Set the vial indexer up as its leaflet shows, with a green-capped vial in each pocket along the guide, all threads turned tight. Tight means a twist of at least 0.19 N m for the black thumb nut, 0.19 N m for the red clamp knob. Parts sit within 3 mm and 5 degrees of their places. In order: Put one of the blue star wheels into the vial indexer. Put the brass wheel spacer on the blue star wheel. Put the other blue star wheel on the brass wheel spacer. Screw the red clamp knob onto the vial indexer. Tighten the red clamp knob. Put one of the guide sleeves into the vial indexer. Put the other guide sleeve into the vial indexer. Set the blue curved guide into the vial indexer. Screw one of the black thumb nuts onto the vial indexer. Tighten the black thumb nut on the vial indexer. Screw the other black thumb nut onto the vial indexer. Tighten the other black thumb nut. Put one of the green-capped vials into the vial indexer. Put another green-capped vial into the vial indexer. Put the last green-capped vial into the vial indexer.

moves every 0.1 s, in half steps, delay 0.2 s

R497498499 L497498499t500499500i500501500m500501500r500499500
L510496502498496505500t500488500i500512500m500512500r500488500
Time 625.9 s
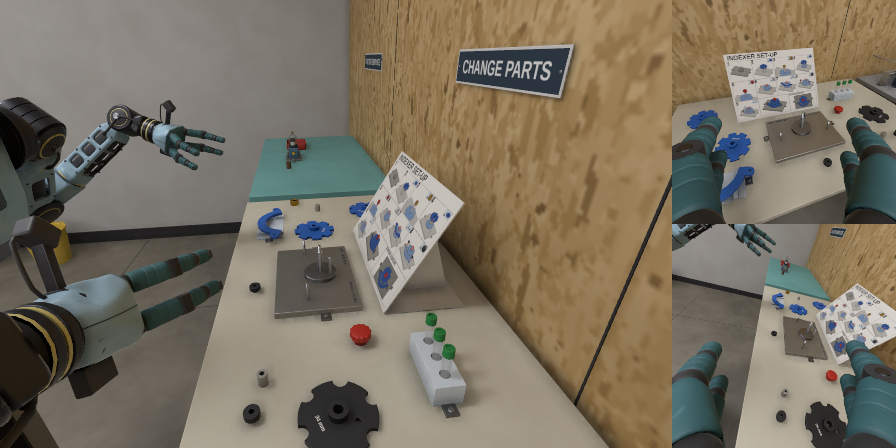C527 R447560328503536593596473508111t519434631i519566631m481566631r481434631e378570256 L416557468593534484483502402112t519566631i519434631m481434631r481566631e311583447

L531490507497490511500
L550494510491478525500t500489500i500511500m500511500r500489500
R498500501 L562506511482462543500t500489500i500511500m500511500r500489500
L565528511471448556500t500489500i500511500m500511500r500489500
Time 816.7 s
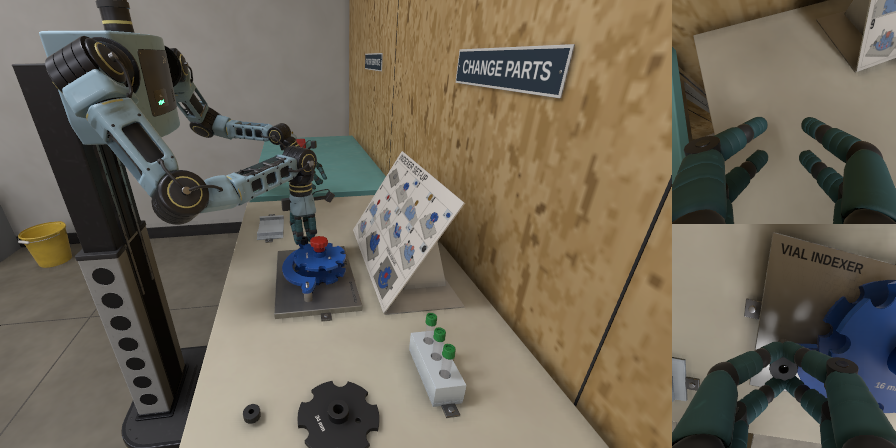C527 R475616462500600500515500401000t519494630i519504630m481506631r481495630e420565409 L482607557562576482473500404031t519524631i519477631m481476631r481523631e374557587

R498498501500610500500
R498498501500574500500
hold
hold
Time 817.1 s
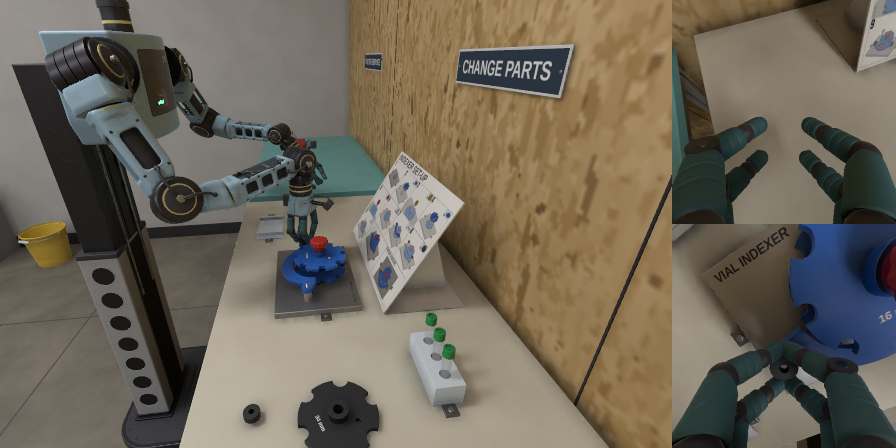C527 R475616462500600501457500410000t519494630i519504630m481506631r481495630e416568414 L482607557562576482473500404031t519524631i519477631m481476631r481523631e374557587

hold
hold
hold
Rt500507497i500489494m500487493r500511494
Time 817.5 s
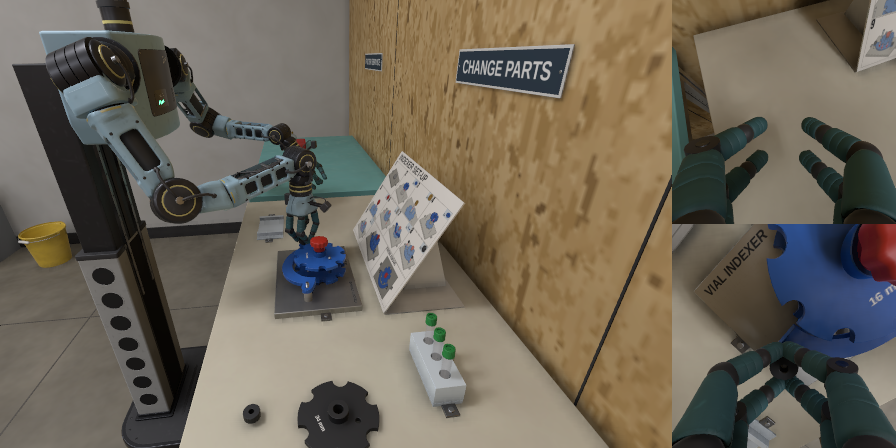C527 R475616462500600500447500415000t519493630i519505630m481506631r481495630e415569415 L482607557562576482473500404031t519524631i519477631m481476631r481523631e374557587

Rt500501500i500499499m500497498r500502499
Rt500492501i500509501m500508500r500491501
Ri500510501m500509500r500490501
Rt500493501i500509501
R497500499i500508500
R497500499500496500500i500505500
R499498498500472500500i500501500e513492486
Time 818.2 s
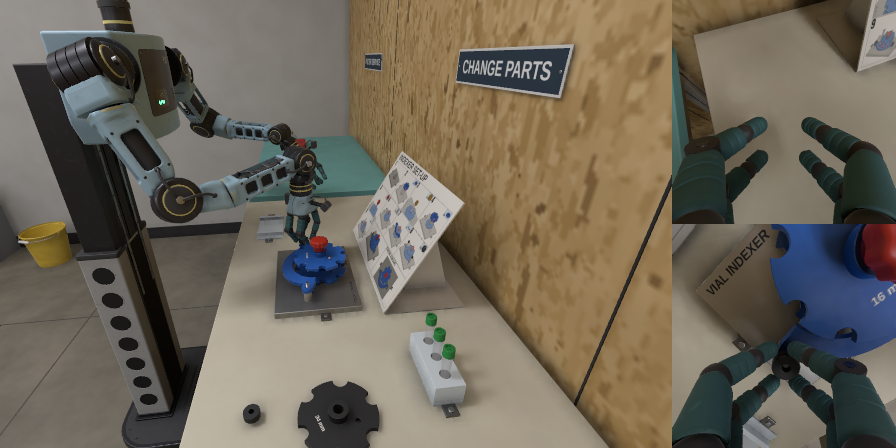C527 R476616463500600500447500415011t519486631i519513631m481514631r481486631e415569415 L482607557562576482473500404031t519524631i519477631m481476631r481523631e374557587

R499494498500440500500
R499490498500404500500
R499488498500376500500
R498490496500358500500
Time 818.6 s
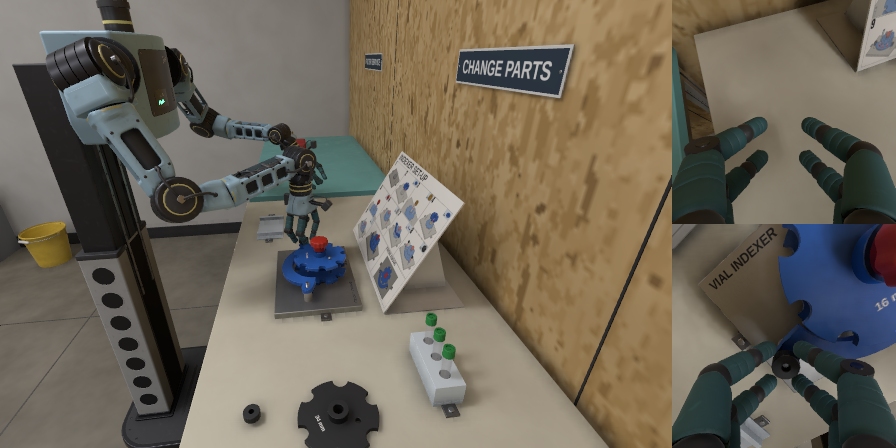C527 R476616463500600500462500407014t519485631i519516631m481515631r481485631e417568413 L482607557562576482473500404031t519524631i519477631m481476631r481523631e374557587

R498492496500350500500e538466460
R498496496500348500500e539464462
R498498496501346502500
R498500496501346502500
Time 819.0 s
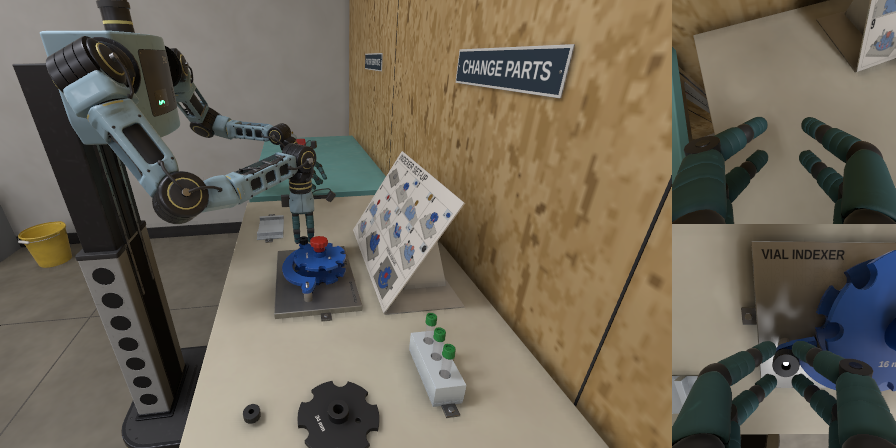C527 R476615463501600499524499403014t519485631i519515631m481515631r481485631e421565409 L482607557562576482473500404031t519524631i519477631m481476631r481523631e374557587

R498500496501346502500
R497498499501346502500
R499498498501346502500
R499498498501346502500
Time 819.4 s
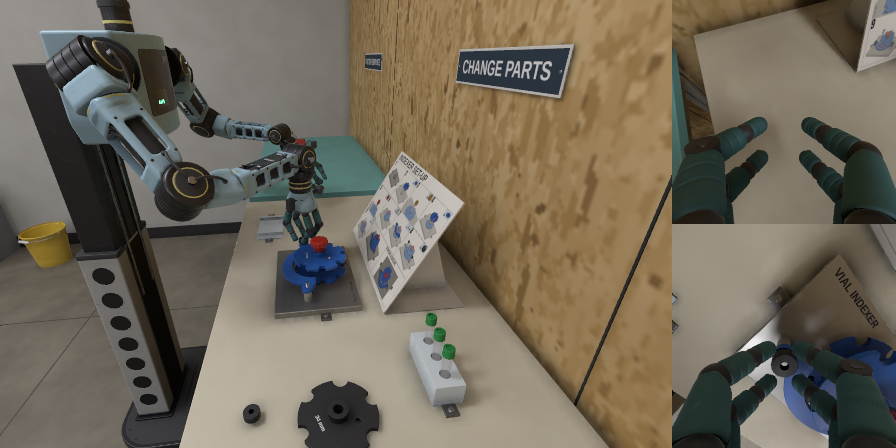C527 R476615462501600499592499460014t519485631i519515631m481515631r481485631e427558403 L482607557562576482473500404031t519524631i519477631m481476631r481523631e374557587

R499498498501346502500
R499500498501346502500
R498500496501346502500e527466486
R499498498501346502500
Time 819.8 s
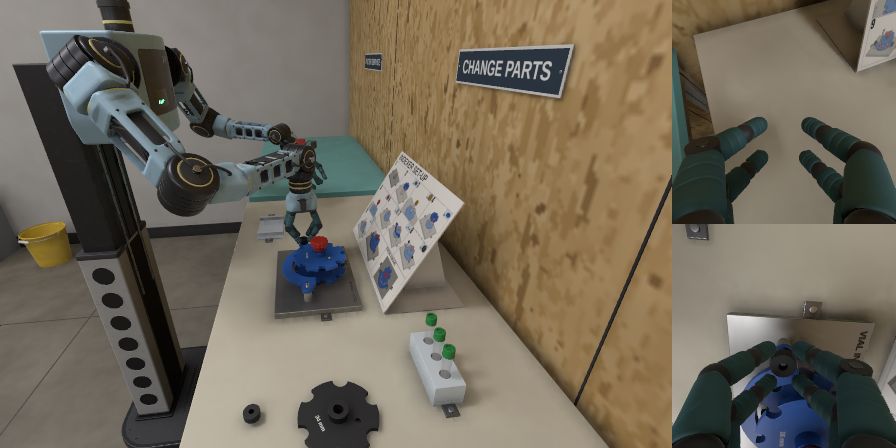C527 R475614463500600499592500540014t519485631i519515631m481515631r481485631e431554400 L482607557562576482473500404031t519524631i519477631m481476631r481523631e374557587

R499498498501344502500
R497498499500344500500
R497498499500344500500
R496498497500346500500
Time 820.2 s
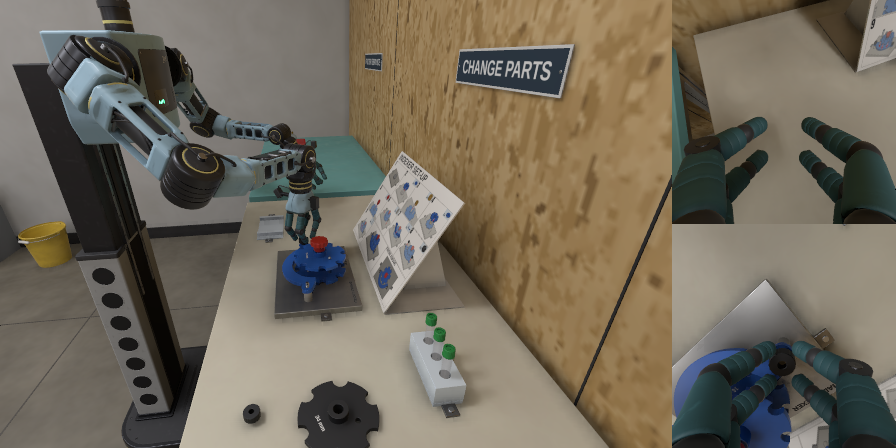C527 R476614463500600500534500594014t519485631i519515631m481515631r481485631e435549398 L482607557562576482473500404031t519524631i519477631m481476631r481523631e374557587

R499498498501346502500
R499498498501346502500
R497500499501346502500
R499500498500346500500
